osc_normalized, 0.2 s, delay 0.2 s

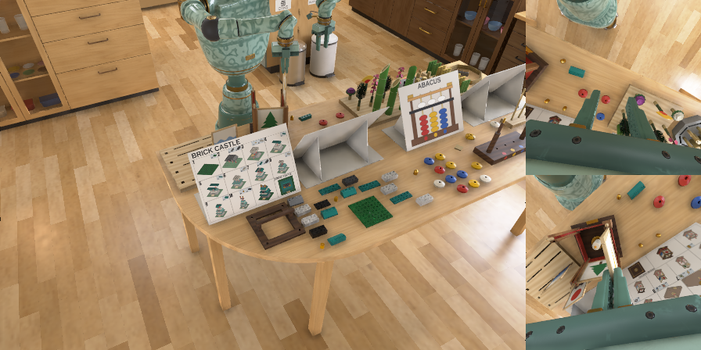R 500 -64 372, 1 -1 -100, 56 83 0, 4. L 376 278 330, 0 0 -100, 1 100 0, 40. Base. Camera 1681 -1052 1209, -59 42 -69, 60 80 -2

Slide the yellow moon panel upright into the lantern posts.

[0.000, 0.001, -0.180, 0.000, 0.000, 0.000, 0.64, 0.000, 0.000, 0.000, 0.000, 0.000, 0.000, 0.27, 0.000, 0.000, 0.000]
